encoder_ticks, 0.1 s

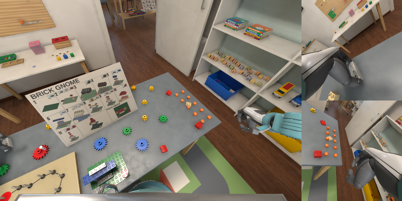R joints -19 96 -11 127 25 -43 82, 388 -401 143, 0 0 -100, 99 -15 0, 2, tips 18 34 106, 18 60 108, 6 43 74. L joints 3 58 4 51 53 -34 18, 349 740 20, 0 0 -100, -67 -74 0, 39, tips 15 -9 125, 16 -81 125, 6 -44 68. Torso joints 324. Base. Head 0 52. Camera 138 0 633, 62 0 -78, 0 -100 0
1828,3136,1925,3496,2335,1561,2979,2,18,34,106,18,60,108,6,43,74,2076,2707,2091,2624,2653,1665,2254,39,15,-9,125,16,-81,125,6,-44,68,324,0,0,2048,2048,2635

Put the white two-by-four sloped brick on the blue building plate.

1829,3136,1924,3496,2335,1562,2980,2,18,35,106,18,59,108,7,43,74,2071,2710,2094,2630,2653,1662,2259,25,16,-27,123,17,-62,123,6,-44,66,324,0,0,2048,2048,2635
